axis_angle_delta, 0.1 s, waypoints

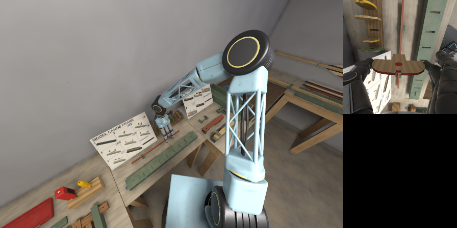R 508 349 207, 1 1 -100, -70 -72 -2, 124, tips 0 -78 176, 30 95 176, 0 70 179, -30 95 176. Base. Camera 18 214 952, 66 9 -74, 13 -99 0

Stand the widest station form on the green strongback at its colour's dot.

position: -7.6 -2.2 -0.1; rotation: -0.22 0.98 0.03 1.1; gripper: 11.0; thumb: 0.0 3.1 0.2; index: 0.0 0.0 0.0; middle: 0.0 -4.6 -0.4; ring: 0.0 0.0 0.0
base: 0.0 0.0 0.0
